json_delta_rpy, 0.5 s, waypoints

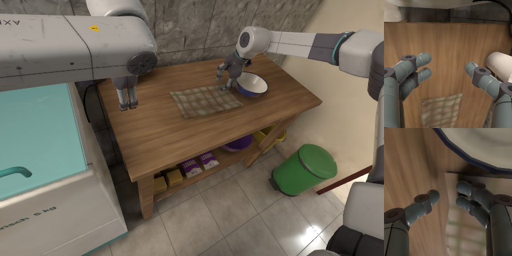R 729 -553 762, 30 -1 -96, -96 2 -30, 21, tips 0 -20 146, 12 19 146, -12 18 146. L 653 -121 874, 29 -1 -96, 96 -2 29, 45, tips 0 32 145, 12 -30 147, -12 -30 147. Camera 265 -48 1223, 48 -43 -77, -48 -86 18

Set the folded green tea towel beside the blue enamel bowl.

{"right": {"position": {"x": 0.7, "y": -5.1, "z": 3.8}, "rotation": {"roll": -0.2, "pitch": -0.1, "yaw": 0.1}, "grip": 0.20, "thumb": {"thumb_x": 0.0, "thumb_y": 0.4, "thumb_z": 0.0}, "index": {"index_x": 0.0, "index_y": 3.5, "index_z": 2.1}, "middle": {"middle_x": 0.0, "middle_y": 3.4, "middle_z": 2.1}}, "left": {"position": {"x": 0.2, "y": -0.1, "z": 0.0}, "thumb": {"thumb_x": 0.0, "thumb_y": 0.1, "thumb_z": 0.0}, "index": {"index_x": 0.0, "index_y": -0.1, "index_z": -0.1}, "middle": {"middle_x": 0.0, "middle_y": 0.1, "middle_z": -0.1}}}
